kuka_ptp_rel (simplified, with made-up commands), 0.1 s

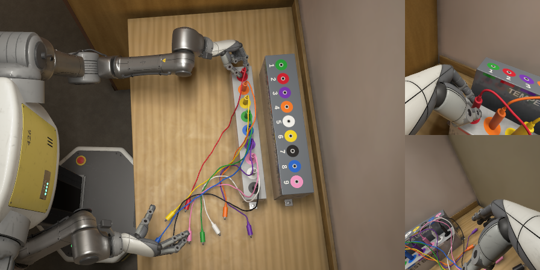R joints -29 9 -36 139 -28 -46 90, 407 -112 213, 54 67 -50, 78 -63 0, 104, tips 9 -10 133, 25 112 135, 7 113 135, -11 113 131. L joints 2 18 3 106 15 -54 66, 624 388 125, 50 -51 -70, -69 -72 3, 4, tips 16 -36 135, 18 -63 135, 7 -49 68, -11 -47 60. Torso joints 855. Base. Camera 512 -169 1460, -1 24 -97, 100 2 -1

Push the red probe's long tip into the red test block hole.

R: PTP_REL {A1 -0.10, A2 0.01, A3 -0.03, A4 0.04, A5 -0.05, A6 0.08, A7 0.00}
L: PTP_REL {A1 -0.06, A2 0.00, A3 0.01, A4 0.10, A5 0.00, A6 -0.01, A7 0.01}
L: GRIP(4.0)
L: SET_index({index_x -0.2, index_y -1.3, index_z 0.4})
